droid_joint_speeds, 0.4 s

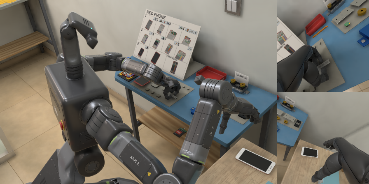R joints 51 77 -9 112 78 -94 24, 430 -426 247, 0 0 -100, 100 0 0, 96, tips 15 -12 123, 21 106 124, 4 106 125, -13 107 122, -28 104 102. L joints 66 29 -73 112 28 -99 84, 488 84 3, -1 0 -100, -97 -23 1, 8, tips 17 -30 107, 18 -64 108, 6 -43 74, -10 -40 66, -21 -39 59. Torso joints 225. Base. Camera -128 -988 993, 30 74 -60, 88 -45 -12

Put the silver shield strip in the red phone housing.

[0.00, 0.00, 0.00, 0.00, 0.00, 0.00, 0.00, 0.00, 0.000, 0.000, 0.000, 0.000, 0.000, 0.000, 0.000, 0.000, 0.000, 0.000, 0.000, 0.000, 0.000, 0.000, 0.000, 0.00, 0.00, 0.00, 0.00, 0.00, 0.00, 0.00, 0.99, 0.000, -0.013, 0.000, 0.004, 0.015, 0.001, 0.000, 0.000, 0.000, 0.000, 0.000, 0.000, 0.000, 0.000, 0.000, 0.000, 0.000, 0.000, 0.000]
